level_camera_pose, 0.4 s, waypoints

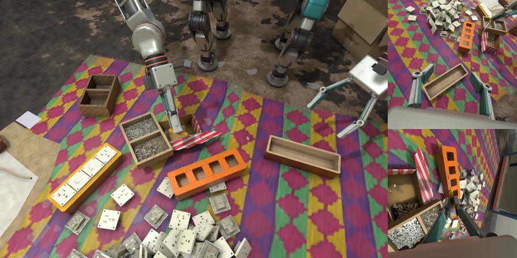R -59 591 439, 26 72 -64, 35 -69 -64, 11. L 370 546 431, -58 77 -28, -44 0 90, 104. Camera 772, -1 81 59, 100 1 0
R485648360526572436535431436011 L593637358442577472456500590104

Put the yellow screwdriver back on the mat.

R466648375524572435489435424000
